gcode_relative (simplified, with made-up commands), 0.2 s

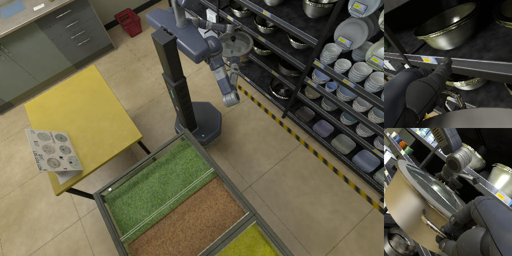R 390 -95 868, 44 38 -82, 55 60 57, 0, tips 16 45 123, 24 49 125, 5 43 121, -10 43 56, -22 42 51. L 688 181 832, 33 -1 -94, -64 -73 -22, 0, tips 58 -99 78, 23 -55 89, 5 -55 84, -12 -51 83, -29 -52 77. Base. Camera -536 -997 2163, 20 44 -88, 78 -61 -13

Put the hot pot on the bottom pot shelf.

T1 G91 G1 X0.1 Y-0.3 Z-11.9
T2 G91 G1 X-0.4 Y0.3 Z-11.1
